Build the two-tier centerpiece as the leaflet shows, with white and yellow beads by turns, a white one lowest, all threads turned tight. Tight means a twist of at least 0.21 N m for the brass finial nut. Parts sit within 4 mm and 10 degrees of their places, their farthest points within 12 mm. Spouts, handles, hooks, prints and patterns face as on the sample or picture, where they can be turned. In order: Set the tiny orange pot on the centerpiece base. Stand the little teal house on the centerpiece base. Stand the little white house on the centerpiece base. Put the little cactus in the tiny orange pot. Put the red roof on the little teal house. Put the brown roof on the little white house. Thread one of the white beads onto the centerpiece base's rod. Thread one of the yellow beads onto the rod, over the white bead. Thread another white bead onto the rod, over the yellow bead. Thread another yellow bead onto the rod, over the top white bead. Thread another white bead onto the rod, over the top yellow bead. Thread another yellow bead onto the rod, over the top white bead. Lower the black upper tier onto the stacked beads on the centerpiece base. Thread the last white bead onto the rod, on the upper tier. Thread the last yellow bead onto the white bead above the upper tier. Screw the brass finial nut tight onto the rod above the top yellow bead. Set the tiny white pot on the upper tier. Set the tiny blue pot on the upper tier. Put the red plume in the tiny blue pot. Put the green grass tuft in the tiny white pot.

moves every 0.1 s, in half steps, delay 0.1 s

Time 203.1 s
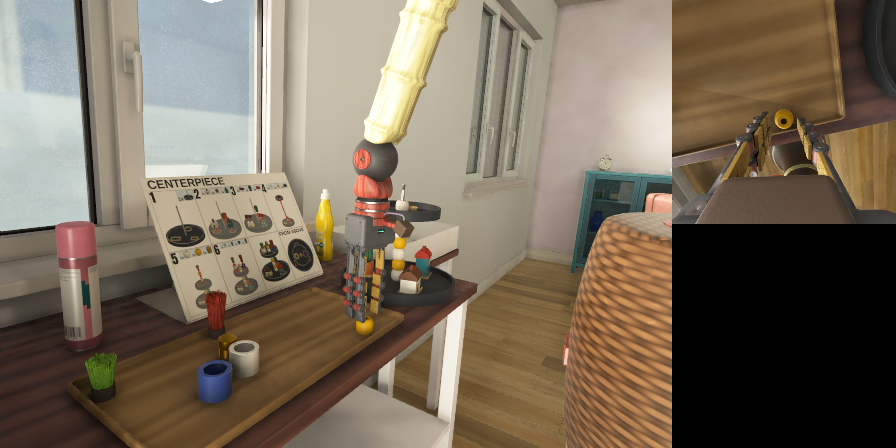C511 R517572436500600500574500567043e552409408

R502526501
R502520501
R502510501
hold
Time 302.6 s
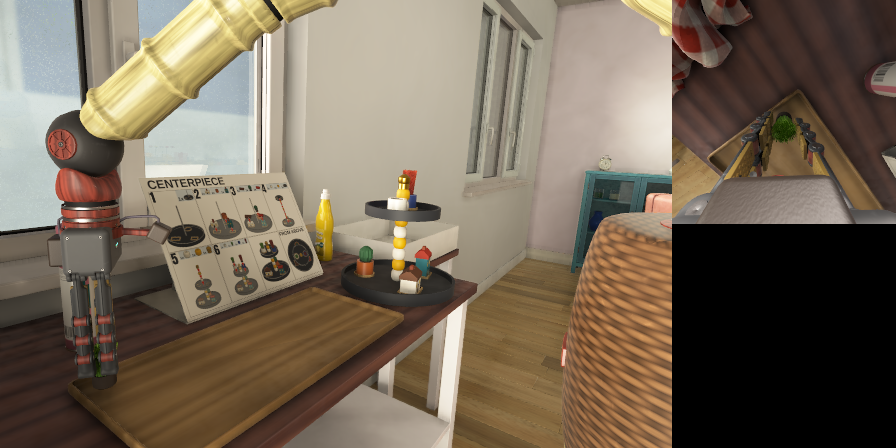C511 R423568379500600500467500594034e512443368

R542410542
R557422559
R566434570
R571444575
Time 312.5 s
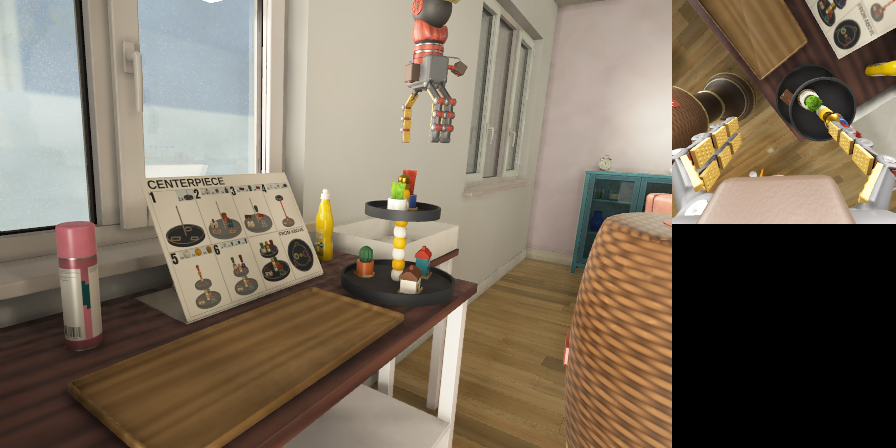C511 R547494484500600500467500594132e592375402

done
